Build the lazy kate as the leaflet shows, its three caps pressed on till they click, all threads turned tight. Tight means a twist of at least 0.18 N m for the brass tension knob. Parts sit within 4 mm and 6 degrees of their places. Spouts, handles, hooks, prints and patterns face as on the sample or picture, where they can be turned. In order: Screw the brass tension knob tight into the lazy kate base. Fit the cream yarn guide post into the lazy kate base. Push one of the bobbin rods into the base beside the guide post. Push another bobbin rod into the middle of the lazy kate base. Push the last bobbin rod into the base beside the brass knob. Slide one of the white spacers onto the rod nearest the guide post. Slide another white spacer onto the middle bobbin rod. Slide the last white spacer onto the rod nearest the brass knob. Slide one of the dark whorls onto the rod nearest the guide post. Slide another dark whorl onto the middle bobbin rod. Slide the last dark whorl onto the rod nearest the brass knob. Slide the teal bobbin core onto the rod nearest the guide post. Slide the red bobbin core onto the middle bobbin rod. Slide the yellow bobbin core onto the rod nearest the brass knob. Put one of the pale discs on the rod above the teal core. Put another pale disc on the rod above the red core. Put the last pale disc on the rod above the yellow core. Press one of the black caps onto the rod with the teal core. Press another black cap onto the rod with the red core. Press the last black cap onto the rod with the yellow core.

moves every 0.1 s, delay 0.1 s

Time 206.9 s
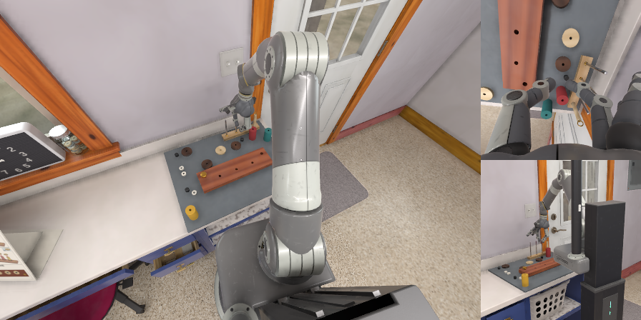C556 R501673422486599502452491588017t500478675i530625657m500519678r470624657e526551339 E485556

R511499512500519501500
R511500513501519501500
R512500513501518501500
R511500512501518501500
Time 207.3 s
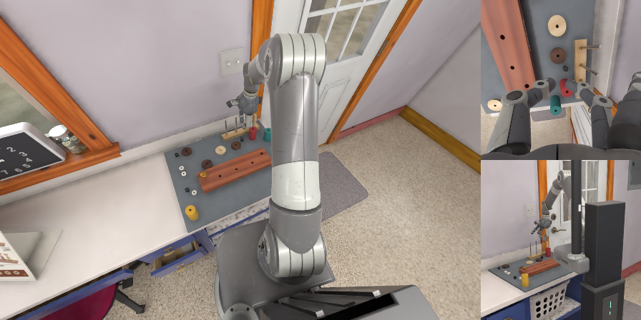C556 R506673427486599506477490597017t500478675i530625657m500519678r470624657e526552341 E485556

R511501512501518501500
R510501512501518501500
R511501513501518501500
R511501513501518501500
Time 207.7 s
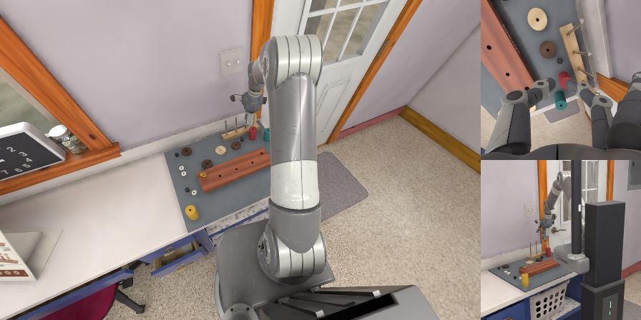C556 R511674434487598512508489599017t500478675i530625657m500519678r470624657e525553342 E485556

R511501512501518500500
R511501513501519500500
R510502514501518500500
R510503516501518500500
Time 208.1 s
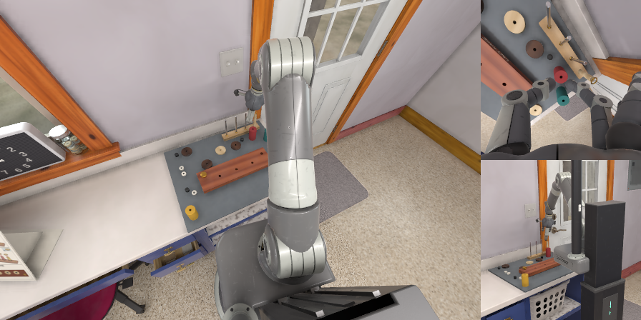C556 R516674440490598516536488593017t500478675i530625657m500519678r470624657e523556344 E485556

R509502518501518501500
R509501518501518500500
R509501520502519500500
R507502522502518500500
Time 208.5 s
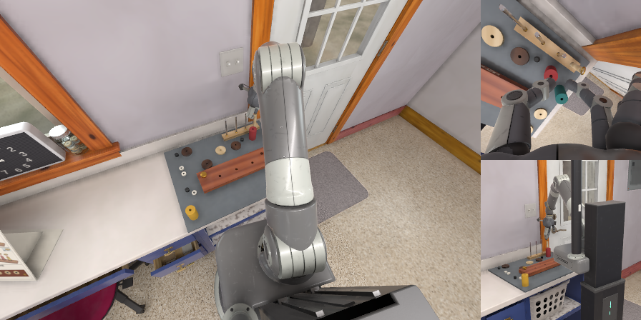C556 R520675448495598520561488578017t500478675i530625657m500519678r470625657e519561348 E485556

R506502524502516500500
R504502526501514500500
R503504521501510500500
R501509513501506500500
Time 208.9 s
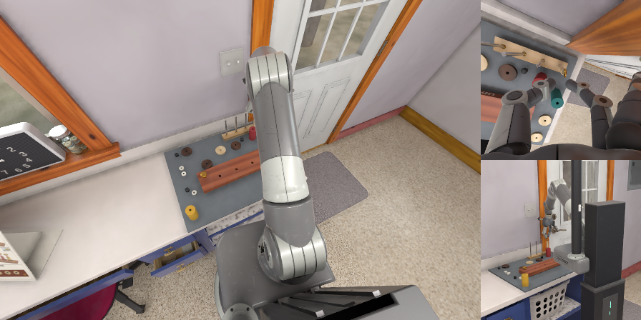C556 R522676458499598521576487563017t500478675i530625657m500519678r470625657e516570353 E485556

R501508505
R500503501
hold
hold
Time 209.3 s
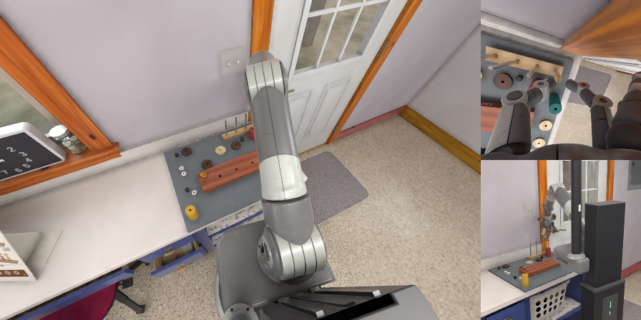C556 R522679460499598522578487561017t500478675i530625657m500519678r470625657e516572354 E485556

hold
R500503500500497500500
R500506499500495500500
R501512499500495500500
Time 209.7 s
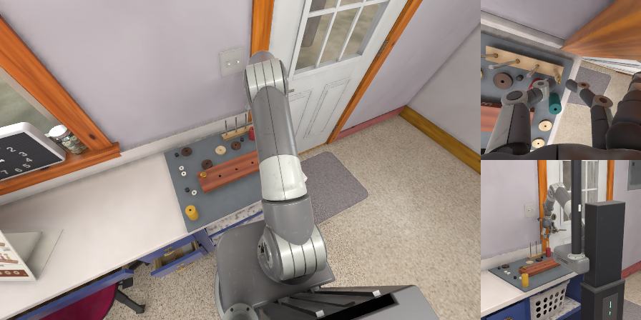C556 R522679460499598522576487564017t500478675i530625657m500519678r470625657e517572355 E485556

R501515499500497500500
R500514499500498500500
R500510500
R500506500
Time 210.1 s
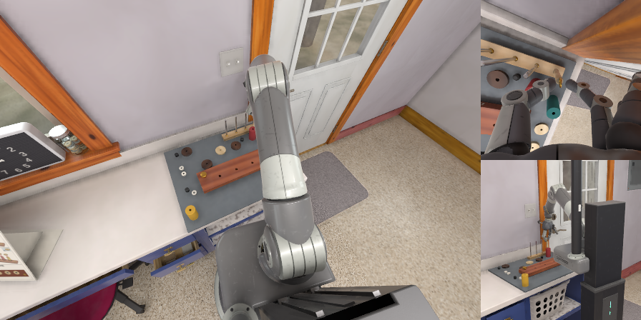C556 R522686460498598522573487567017t500478675i530625657m500519678r470625657e518574356 E485556

hold
hold
Rt500503500m500496500
Rt500504500
Rm500495500
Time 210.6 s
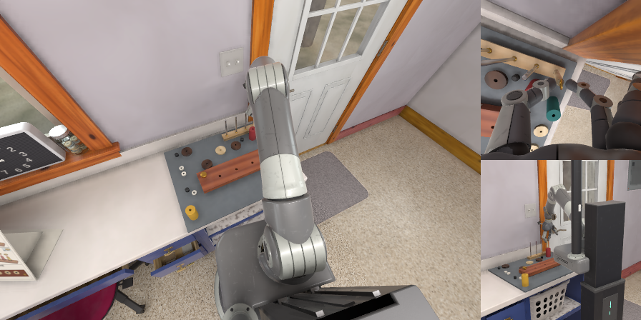C556 R522686460498598522573487567015t500479676i530625657m500518678r470625657e518575356 E485556

Rt500504500m500495500
Rt500504500m500496500
Rt500504500m500495500
Rt500504500m500495500
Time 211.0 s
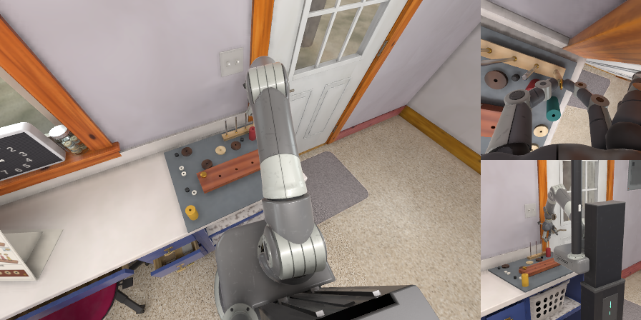C556 R522686460498598522573487567004t500484675i530625657m500512678r470625657e518575356 E485556

Rt500504500m500495500
Rt500504499i500499501m500493497r500499501
Rt500504498i500496503r500497503
Rt500506498i500496504m500491496r500496503
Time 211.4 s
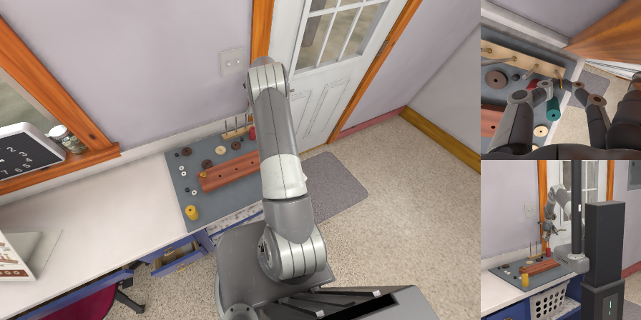C556 R522686460498598522573487567001t500486676i530624657m500510678r470624657e518575356 E485556

Ri500496504m500492497r500495504
Ri500496503r500496504
Ri500498502m500491497
Rt500506498m500490496r500496503
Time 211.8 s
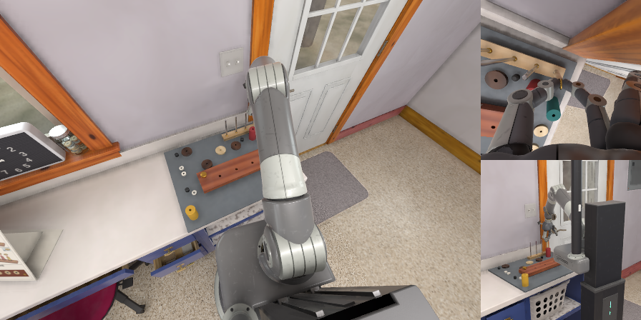C556 R522686460498598522573487567000t500487676i530617664m500510678r470620661e518575356 E485556

R500499500t500507497m500489495r500499501
R500490500t500508497i500501499m500488495
R501478500m500487494r500498502
R501464498t500509496m500486493r500499500
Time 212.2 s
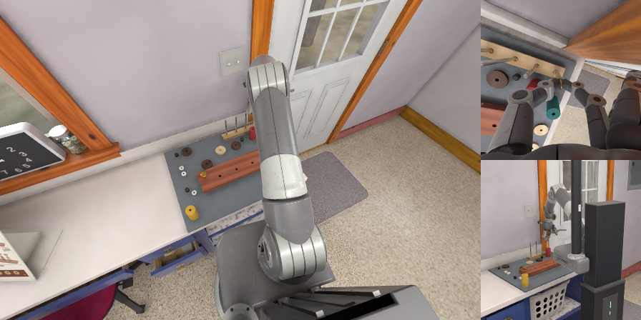C556 R523679460498598522573486567000t500487676i530617664m500509678r470618663e518572355 E485556

R500456496500498500500t500510496i500500499m500484493
R502461487500491500500
R504473478500485500500t500511495i500502499m500483492r500502498
R506481474499483500500t500512495m500482491
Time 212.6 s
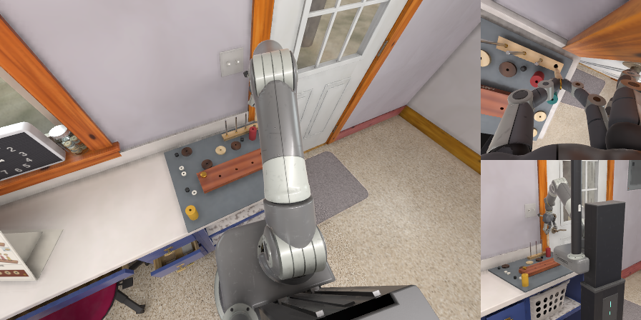C556 R524664453494597522561486578000t500487676i530614666m500509678r470612667e520560348 E485556

R506485474499482500500i500503497m500480490r500504497
R505489474499482500500t500513494i500501499m500479490
R505492474499482500500t500514494i500497502m500478489r500504497
R506497474500482500500t500515493i500494504m500477488
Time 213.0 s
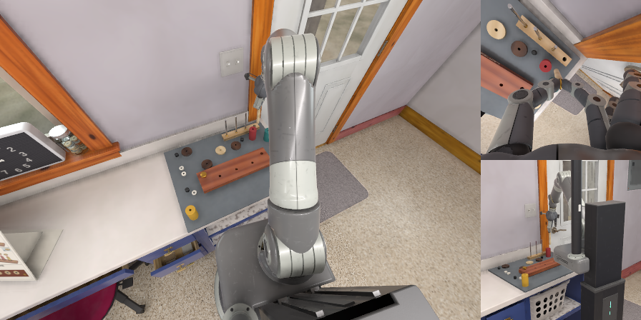C556 R526660441489597520537486592000t500487675i530615665m500508678r470613667e527551340 E485556

R506502474500482500500
R505506474499482500500t500516493i500495503m500475487r500502499
R505509474499482500500t500517492i500495503m500474486r500501499
R506511474499483500500
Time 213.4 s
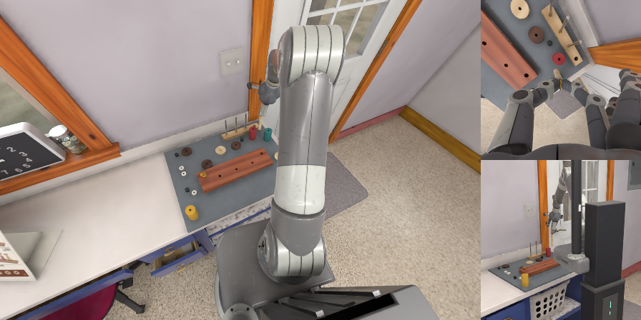C556 R528663429484597516510486598000t500488675i530608669m500508678r470613666e533545334 E485556

R506512473499483500500t500518491i500496502m500472484
R505512474499482500500i500497502m500471484r500497502
R505512474499482500500t500519490i500497502m500470483r500495503
R505513474499483500500t500520490m500469482
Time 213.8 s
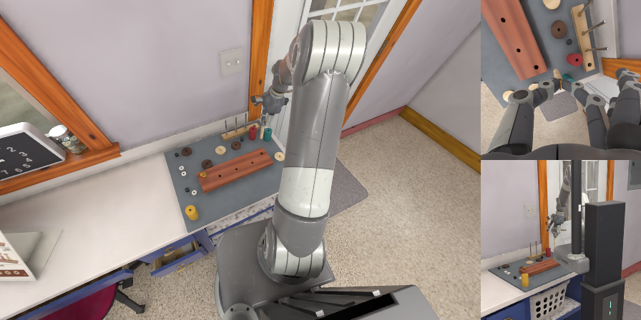C556 R530669417481598510483486598000t500488675i530605672m500508678r470610668e538543331 E485556

R505513475500483500500i500497501m500468481r500495503
R505511478500485500500t500521489i500497501m500467480r500495503
R504509482499488500500m500466480r500494503
R502506488499491501500t500522489i500498501m500465479r500495503
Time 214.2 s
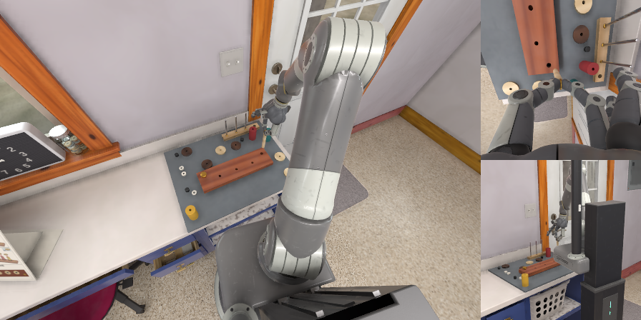C556 R532673409479598507464486592000t500488675i530601673m500508678r470605671e542542329 E485556

R501504492500495500500t500523488m500464478r500495502
R501502496500498500500i500498501m500463477r500496502
Rt500524487i500498501m500462476r500496502
hold
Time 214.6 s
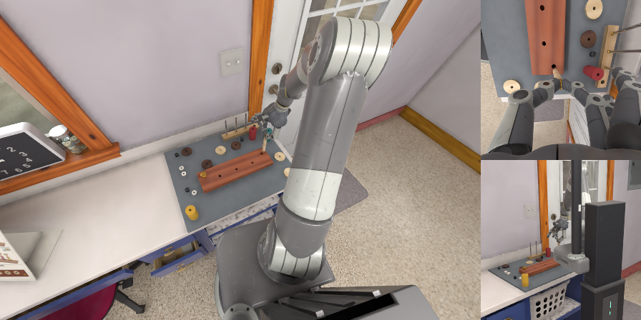C556 R533674407478597506460486590000t500488675i530600674m500508678r470600674e543542329 E485556

R500500500t500525486i500497502m500461474r500497501
Rt500526486i500497502m500460474r500497501
Ri500497502m500459473r500497501
hold
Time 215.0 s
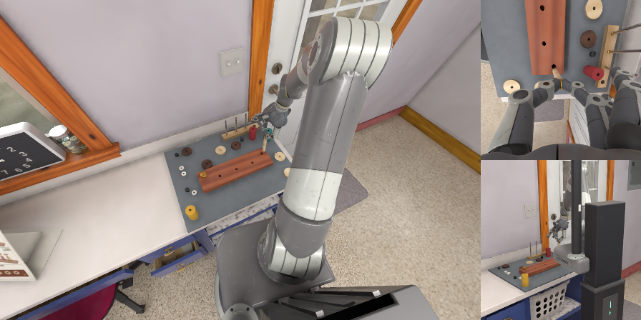C556 R533674407478597505460486591000t500488675i530596676m500508678r470596675e543542328 E485556

hold
R497503497500499500500
R494506495
R494507495500499500500
R496506496
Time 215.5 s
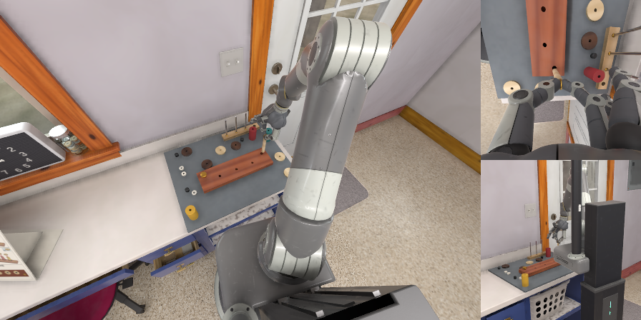C556 R531676405478597505459486590000t500488675i530596676m500508678r470596675e543542329 E485556

R498505497
R499504499
R500504500
R501504500i500499500r500499501
